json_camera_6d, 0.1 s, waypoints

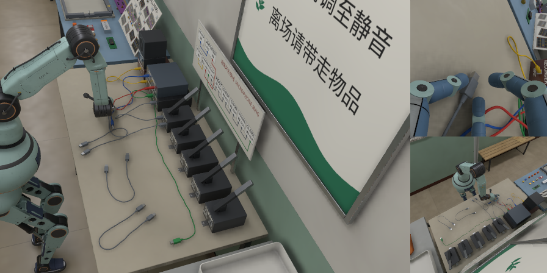R -494 -170 2023, -20 -20 96, 85 -52 7, 31, tips 0 -23 147, 20 11 147, -20 12 146. Base. Camera 1358, 13 -72 -69
{"arm": {"position": [-0.494, -0.170, 2.023], "rotation": [-0.486, -0.830, -0.273, 0.850, -0.521, 0.073], "gripper": 0.031, "thumb": [0.000, -0.023, 0.147], "index": [0.020, 0.011, 0.147], "middle": [-0.020, 0.012, 0.146]}, "base": [0.000, 0.000, 0.000]}

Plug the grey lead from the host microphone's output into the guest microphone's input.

{"arm": {"position": [-0.496, -0.167, 2.030], "rotation": [-0.482, -0.834, -0.268, 0.855, -0.515, 0.066], "gripper": 0.030, "thumb": [0.000, -0.020, 0.147], "index": [0.018, 0.010, 0.147], "middle": [-0.018, 0.011, 0.147]}, "base": [0.000, 0.000, 0.000]}
